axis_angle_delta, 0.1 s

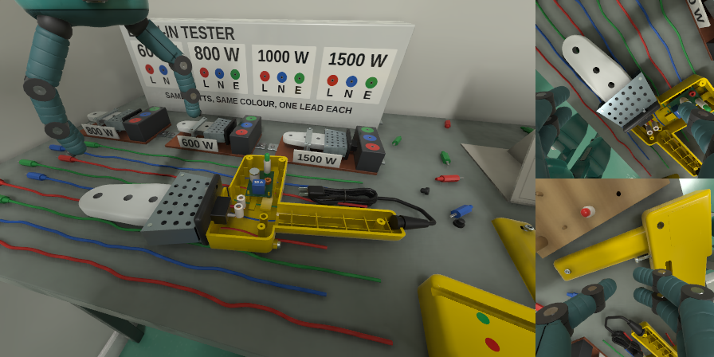R 349 -257 100, 1 13 -99, -91 42 4, 16, tips 0 -17 146, 12 16 147, -12 16 146. L 374 216 147, -1 -1 -100, 80 -60 0, 110, tips 0 64 146, 12 -63 147, -12 -63 147. Base. Head 14 40. Camera 191 20 247, 75 18 -64, 23 -97 0

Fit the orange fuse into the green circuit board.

right position: -1.3 -5.0 -0.8; rotation: -0.05 -0.10 0.99 6.5; gripper: 1.6; thumb: 0.0 0.0 0.0; index: 0.0 0.0 0.0; middle: 0.0 -0.1 0.0
left position: 0.0 0.0 0.0; rotation: 0.78 -0.62 -0.04 0.1; gripper: 10.9; thumb: 0.0 0.0 0.0; index: 0.0 -0.1 0.1; middle: 0.0 0.0 0.0
base: 0.0 0.0 0.0
